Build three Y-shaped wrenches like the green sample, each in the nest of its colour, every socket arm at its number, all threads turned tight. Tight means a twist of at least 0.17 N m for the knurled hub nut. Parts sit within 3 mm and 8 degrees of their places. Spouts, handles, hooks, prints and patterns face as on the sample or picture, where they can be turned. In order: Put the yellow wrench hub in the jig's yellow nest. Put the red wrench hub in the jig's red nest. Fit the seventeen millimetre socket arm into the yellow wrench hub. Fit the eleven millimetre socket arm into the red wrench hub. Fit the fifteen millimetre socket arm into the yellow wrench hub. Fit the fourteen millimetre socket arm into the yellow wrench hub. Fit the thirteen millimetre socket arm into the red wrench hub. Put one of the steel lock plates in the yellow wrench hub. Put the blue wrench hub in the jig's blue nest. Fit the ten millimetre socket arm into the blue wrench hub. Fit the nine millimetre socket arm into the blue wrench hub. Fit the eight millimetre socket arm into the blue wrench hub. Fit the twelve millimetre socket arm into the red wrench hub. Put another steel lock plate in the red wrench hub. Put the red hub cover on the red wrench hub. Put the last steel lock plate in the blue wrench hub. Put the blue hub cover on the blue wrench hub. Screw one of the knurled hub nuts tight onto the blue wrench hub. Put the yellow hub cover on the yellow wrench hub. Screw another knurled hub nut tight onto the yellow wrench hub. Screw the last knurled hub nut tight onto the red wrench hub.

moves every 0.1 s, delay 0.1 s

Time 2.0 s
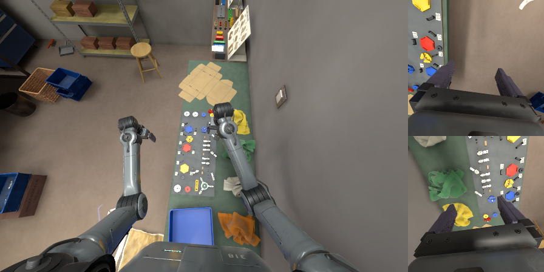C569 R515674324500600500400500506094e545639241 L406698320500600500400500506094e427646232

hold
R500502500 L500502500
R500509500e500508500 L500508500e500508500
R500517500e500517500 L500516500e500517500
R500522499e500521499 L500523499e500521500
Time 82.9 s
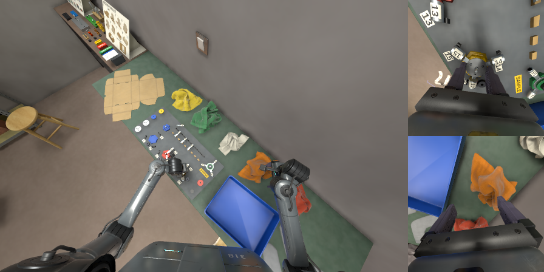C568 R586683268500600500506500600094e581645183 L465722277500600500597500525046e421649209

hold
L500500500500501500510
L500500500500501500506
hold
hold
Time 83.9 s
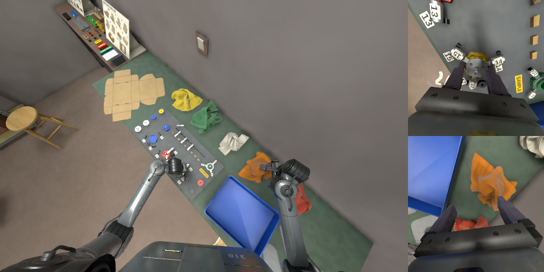C568 R586683268500600500506500600094e581645183 L465722277500600500597500524052e421649209

Le509501488
Le510500485
Le508499486
Le507499488
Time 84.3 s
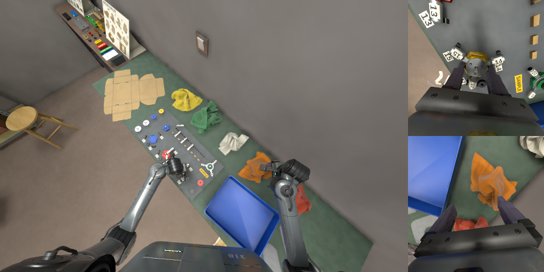C568 R586683268500600500506500600094e581645183 L465722277500600500597500524052e424649205

Le506499489
L500500501500500500500e508499486
Le511499482
L501496497
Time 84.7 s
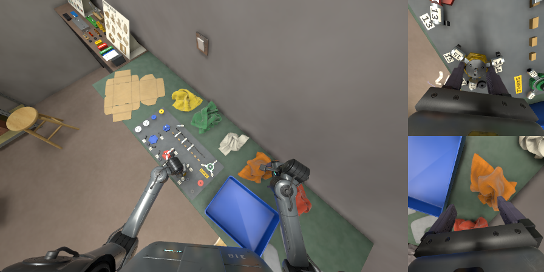C568 R585683268500600500506500600094e581645183 L465723277500600500597500524052e427649200

L499488500
L496478505501498500500
L492470509500496500500
L481465518500493500500
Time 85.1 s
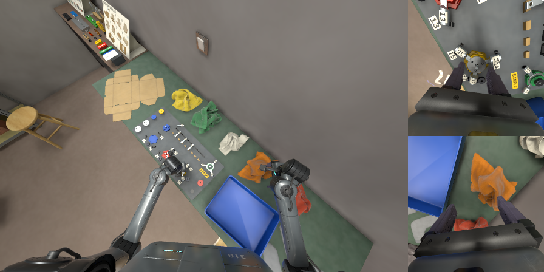C568 R586683268500600500506500600094e581645183 L464715278500600500597500526052e431649197

L468463530500489500500
L459463538500486501500e526503525
L456465543500485501500e517503537
L454473544500484500500e507502544
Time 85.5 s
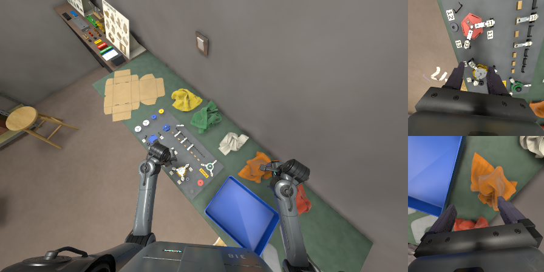C568 R586683268500600500506500600094e581645183 L449699292500600500590500543052e444649201

L454484544500484500500
L454493544500484501500
L454498545500483501500
L454499545500483501500
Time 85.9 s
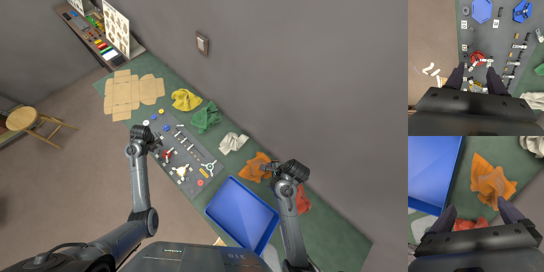C568 R586683268500600500506500600094e581645183 L429693311501600500577500564052e444650221

L454500544500484501500
L455500542501485500500
L458499539501486500500
L468499530500488501500
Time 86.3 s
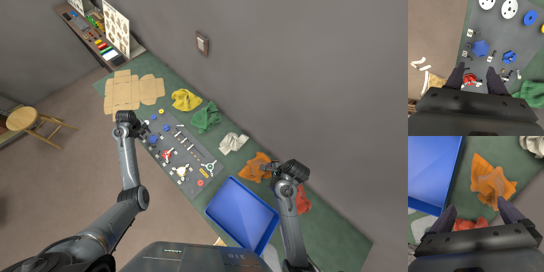C568 R586683268500600500506500600094e581645183 L409693330501600500560500580052e433645241

L480500519500492501500
L491501509
hold
hold
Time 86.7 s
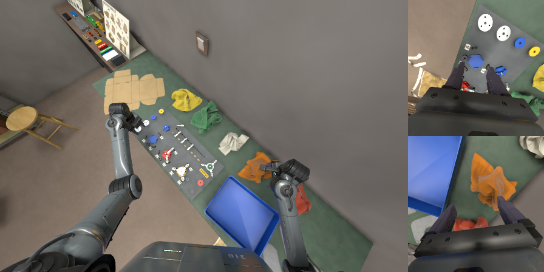C568 R586683268500600500506500600094e581645183 L401693337500600499552500586052e426640251

L500500500
hold
B500500498
B500500488
B500501470
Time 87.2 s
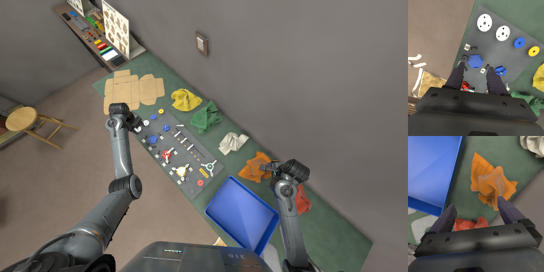C568 R586683267500600500507500600094e581645183 L401693338500600500552500585052e426640251

B501502454
B501502446
B500502448
B500501457
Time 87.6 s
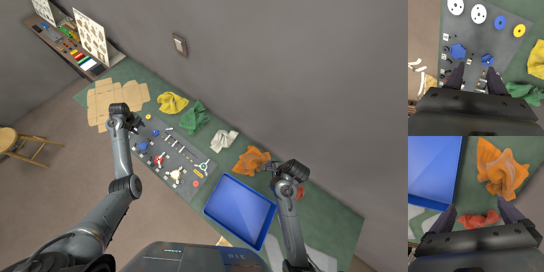C569 R585685264500600500509500600094e579647181 L403695338500600500554500584052e424641250

B500501473
hold
hold
hold
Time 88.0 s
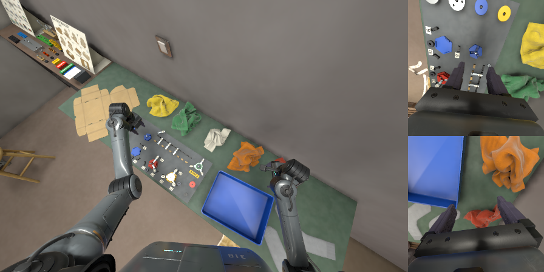C569 R585684266500600500506500600094e580646181 L400694335500600500552500586052e425641249

hold
hold
hold
hold
R500504500e500504500 L500504500e500504500
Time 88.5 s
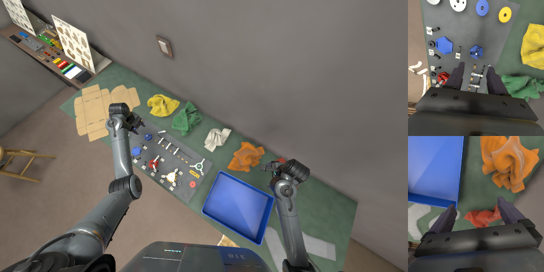C569 R585684266500600500506500600094e580646181 L400694335500600500552500586052e425641249

R500511500e500511500 L500511500e500511500
R500519500e499518500 L500519500e500518500
R500523500e498521500 L500524500e499520500
R500524500e497521499 L500524500e499520500
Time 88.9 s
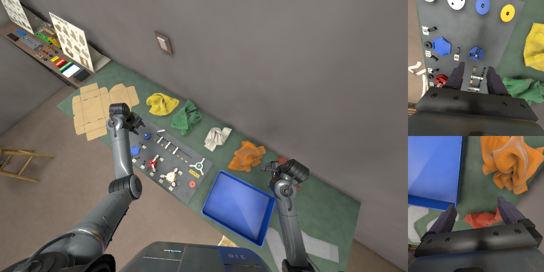C569 R587688267500600500506500600094e582648183 L402698336500600500551500586052e427643250

R500522500e499520499 L500521500e500520500
R500516500e503519500 L500516500e501520500
R500508500e505514500 L500508500e501515500
hold
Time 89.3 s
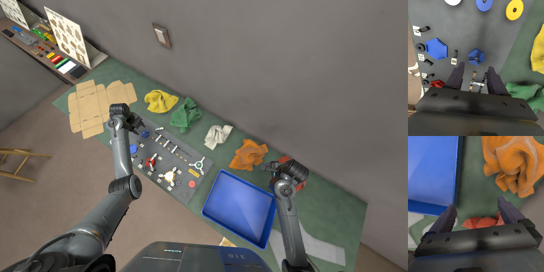C569 R585686265500600500507500600094e579646180 L400695335500600500552500585052e425641249

hold
R500500500
hold
L500501500500500500509
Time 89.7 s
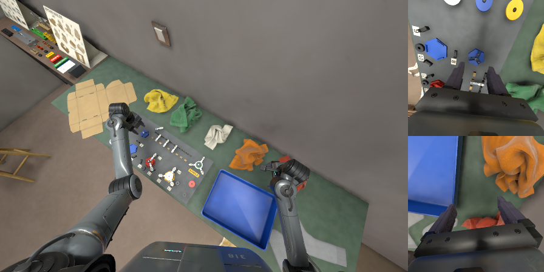C569 R585684265500600500507500600094e580646180 L400694335500600500552500585052e425641249

L500501500500496500500
L500501500500491500500
L500505500500487500500
L500510501500483500500
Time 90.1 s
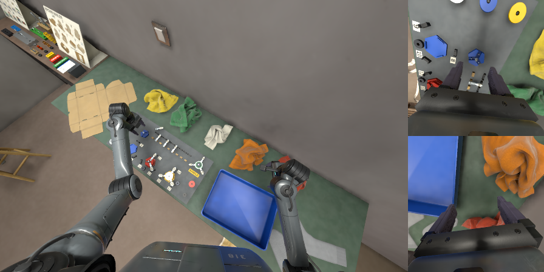C569 R585684265500600500507500600094e580646180 L400694335500600500544500590061e425641249

L499515501500486500500
L499518500500493500500
L500516500
L500510500
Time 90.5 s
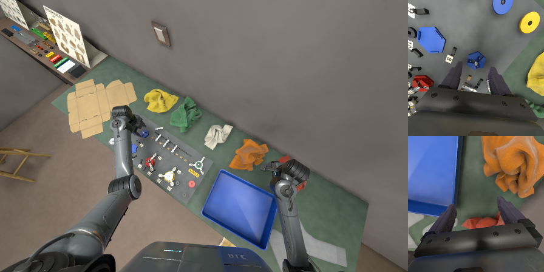C569 R585684265500600500507500600094e580646180 L400701336500600499528500596061e425640249

L500505500
hold
hold
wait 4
L500506500
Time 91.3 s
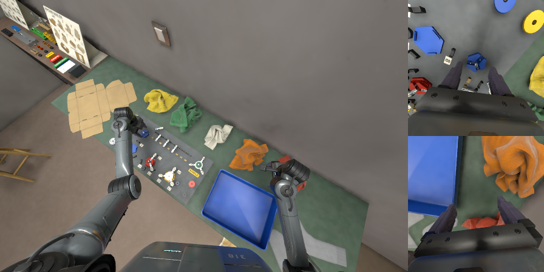C569 R585684265500600500507500600094e580646180 L400703336500600500529500596061e425640249

L500512500500501500500
L499516500
L499517501
L500514501
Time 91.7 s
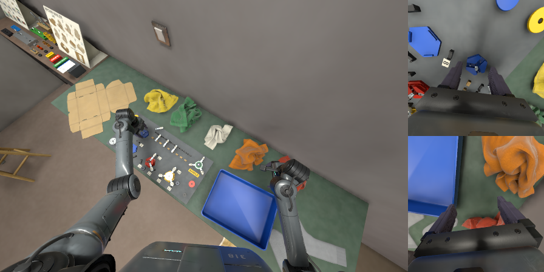C569 R585684265500600500507500600094e580646180 L400708336500600500529500596061e424640249

L501509500
hold
hold
L500500500500500500460
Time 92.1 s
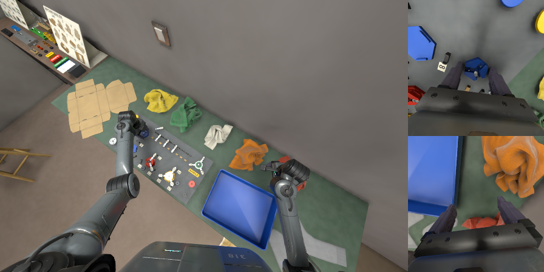C569 R585684265500600500507500600094e580646180 L400712336500600500529500596061e423640250

L500500500500500500460
L500500500500500500460
L500500500500500500460
L500500500500500500490
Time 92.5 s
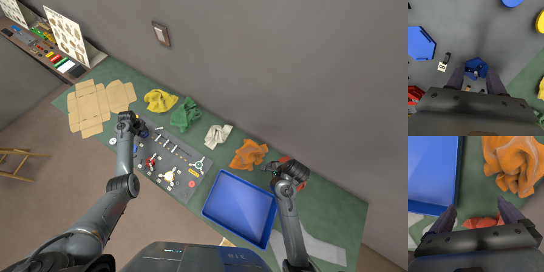C569 R585684265500600500507500600094e580646180 L400712336500600500529500596048e423640250

L500500500500500500490
L500500500500500500490
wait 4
L500494500
L498487498500498500500
L494477490500492500500
L488471480500484500500
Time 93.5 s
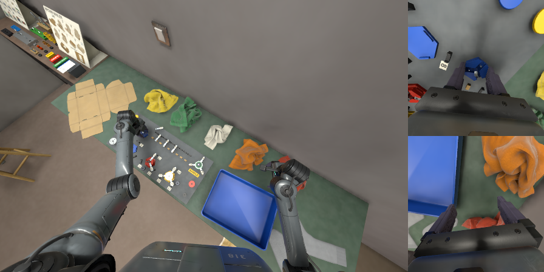C569 R585684265500600500507500600094e580646180 L400709335500600500528500596048e424640249

L481475469500474500500
L475482460500467500500
L474491458500465500500
L476498462499468500500
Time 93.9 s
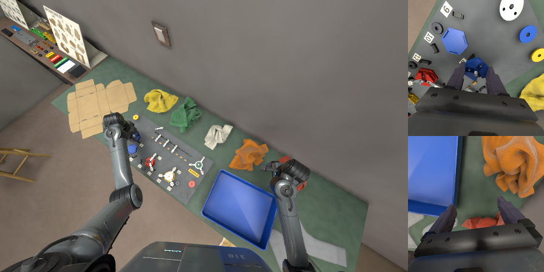C569 R585684265500600500507500600094e580646180 L392698323500600501492499600048e426645238

L483504473499477500500
L490509484500486500500
L496516493500494500500
L499520498
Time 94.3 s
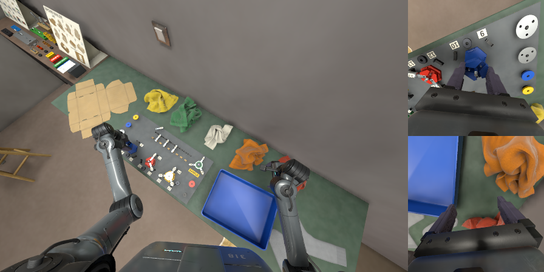C569 R585684265500600500507500600094e580646180 L384700310500600501455500590048e426648229

L500516501
L500511501
hold
L500502500
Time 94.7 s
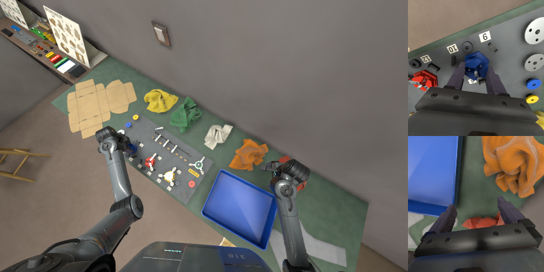C569 R585684265500600500507500600094e580646180 L384707310500600500455500589048e426648230

hold
hold
hold
L500501500
L500504500
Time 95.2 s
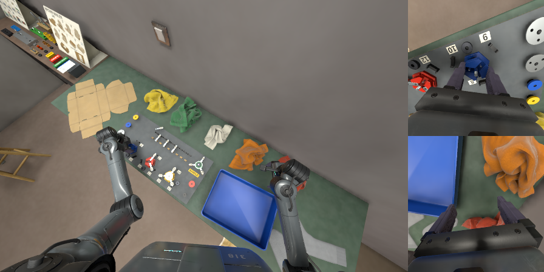C569 R585684265500600500507500600094e580646180 L384707310500600500455500590048e427648230

L500506500
L500506500
L500504500
L500503500
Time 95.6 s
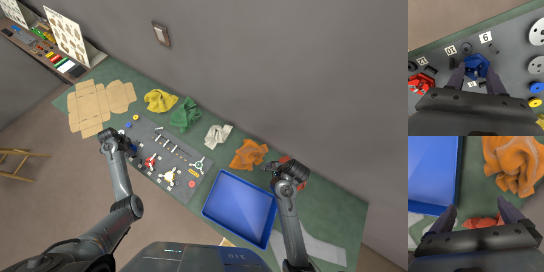C569 R585684265500600500507500600094e580646180 L384710309500600500455500590048e427648230

hold
hold
L500501500500500500510
L500501500500500500508
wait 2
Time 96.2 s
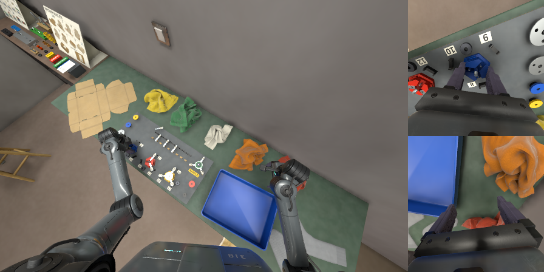C569 R585684265500600500507500600094e580646180 L384710310500600500455500589048e426648230

hold
hold
hold
hold
L501494500
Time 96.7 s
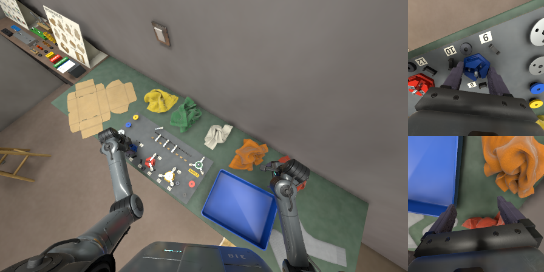C569 R585684265500600500507500600094e580646180 L384710310500600500455500590056e426648230

L504486500500499500471
L513478502500497500500
L524472505500494500500
L537477507500490500500
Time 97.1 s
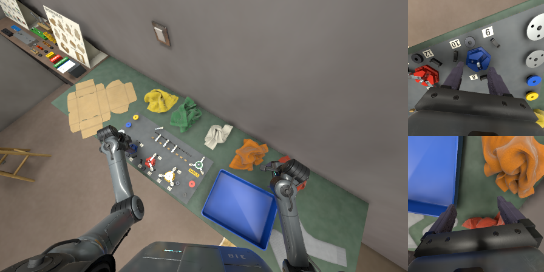C569 R585684265500600500507500600094e580646180 L388703310500600501452499588056e427648229

L548486509499487500500
L554494510499486500500
L556498511500486500500
L557500510500485499500e505499504
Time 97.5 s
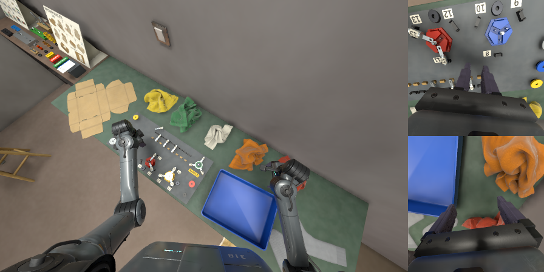C569 R585684265500600500507500600094e580646180 L410697314499600500436500577027e429649227

L556500510500485499500
L550501510500487500500
L543502508500489500500
L530507505500492499500
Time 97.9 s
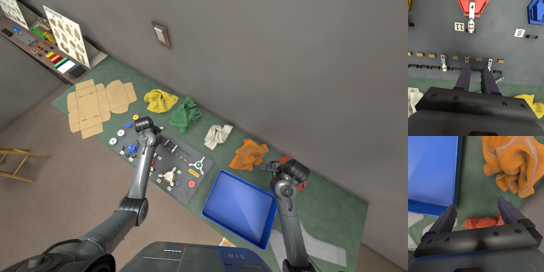C569 R585684265500600500507500600094e580646180 L435698319499600500420499560027e433648230

L516512503500496499500
L507512501500498500500
L502510500
hold
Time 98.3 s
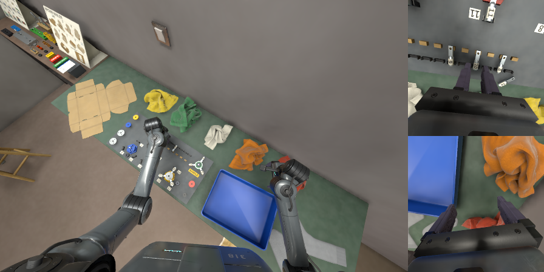C569 R585684265500600500507500600094e580646180 L440702320500600500417500556027e435648231

L499502500
hold
hold
hold
L500505500
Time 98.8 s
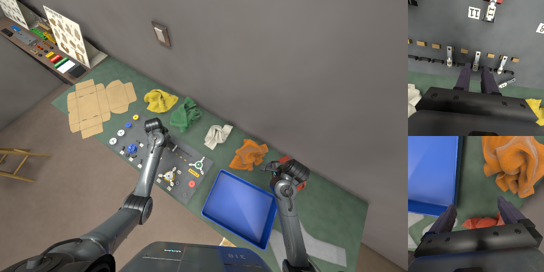C569 R585684265500600500507500600094e580646180 L440703320500600500417500556027e436648231

L500510500500499500500
L500514500
L499515500
L499512500
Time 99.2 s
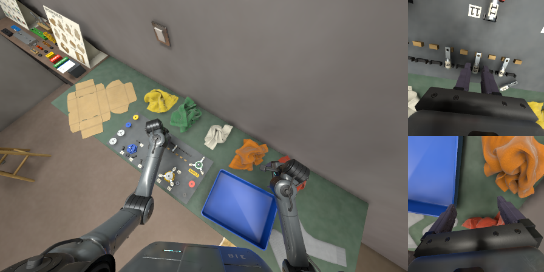C569 R585684265500600500507500600094e580646180 L440707320500600500417500555027e437648231

L500507500
L500503500
L500501500
hold
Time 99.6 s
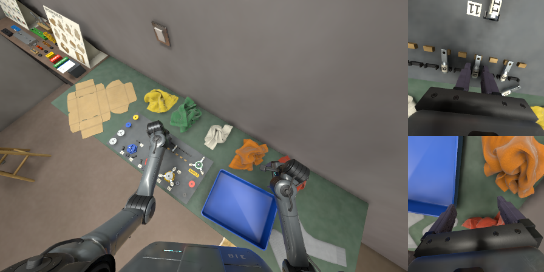C569 R585684265500600500507500600094e580646180 L439711320500600500417500555027e439648231

L500500500500500500473
hold
hold
hold
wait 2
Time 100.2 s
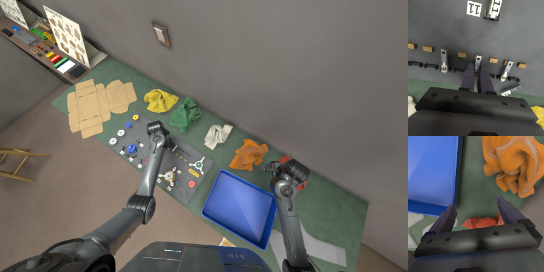C569 R585684265500600500507500600094e580646180 L439711320500600500417500555013e439648231

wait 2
L499492499
L497483499500503500500
L488474495500514500500
L477469491500527500500
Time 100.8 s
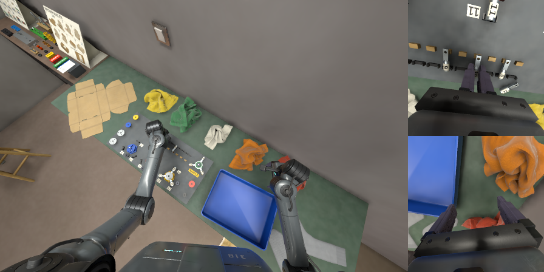C569 R585684265500600500507500600094e580646180 L439707320500600500418500557013e437648231

L465474487500540500500
L457484484500550500500
L454493482500555500500
L454499481499556500500
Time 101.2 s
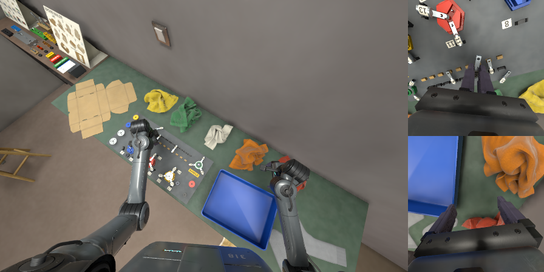C569 R585684265500600500507500600094e580646180 L424696314500600501463499593013e433650224

L454500482500556500500
L453500483500556501500
L455500483500554501500e499500501
L458500483500550500500
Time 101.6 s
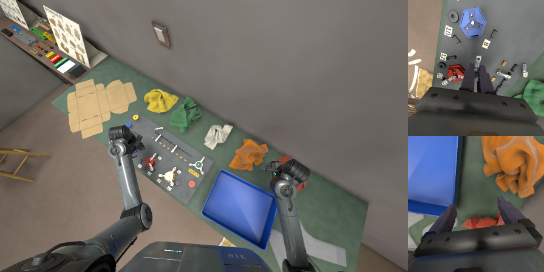C569 R585684265500600500507500600094e580646180 L401696305500600500555500583013e435650222

L468503487500538500500
L480508493500525501500
L490516497500513501500e494500502
L497522498e493500500
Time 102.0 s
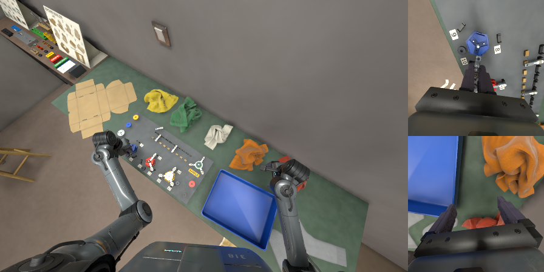C569 R585684265500600500507500600094e580646180 L389698300500600500588500548013e435650224

L500520500
L500513500
L500507500
hold
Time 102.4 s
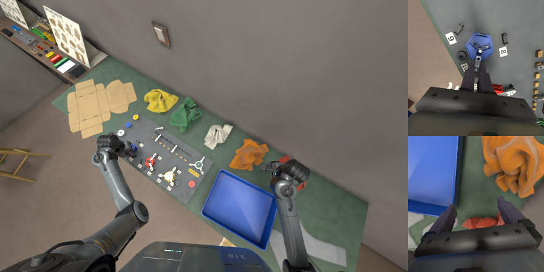C569 R585684265500600500507500600094e580646180 L388706300500600500590500544013e431650223

hold
hold
L501502500
L501504500
L500506500
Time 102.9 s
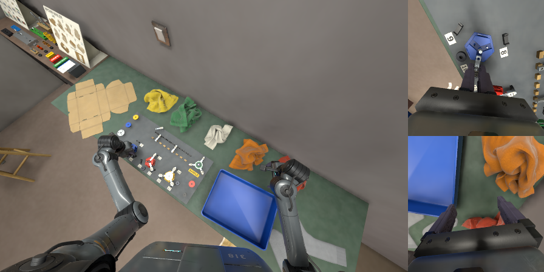C569 R585684265500600500507500600094e580646180 L389707300500600500589500545013e431650223

L499507501
L500506501
L501504500500501499500
hold
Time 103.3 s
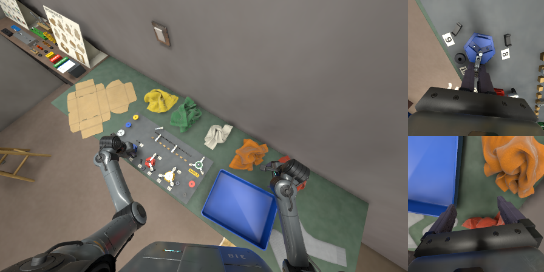C569 R585684265500600500507500600094e580646180 L389709300500600500589500545013e430650222

L500500500500500500500
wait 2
L500500500500500500510
L500500500500500500508
hold
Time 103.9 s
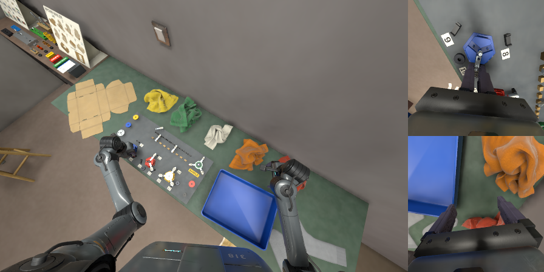C569 R585684265500600500507500600094e580646180 L389710300500600500590500544013e430650223

hold
hold
hold
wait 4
L501494500500499500500
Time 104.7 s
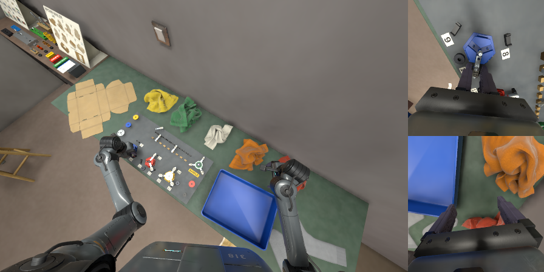C569 R585684265500600500507500600094e580646180 L389710300500600500590500544021e430650223

L503487500500497500500
L512478502500489500500
L523472504500479500505
L537477506500467500500
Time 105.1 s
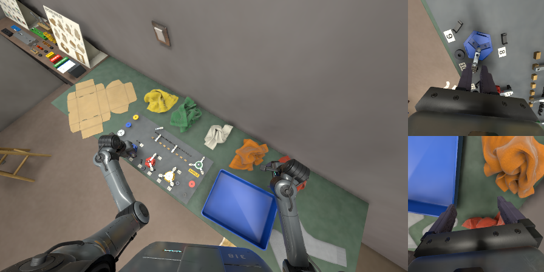C569 R585684265500600500507500600094e580646180 L391704300500600500586500551021e433650223

L546486507500457500500
L551494507499452500500
L553498508500450499500
L554500509500450499500
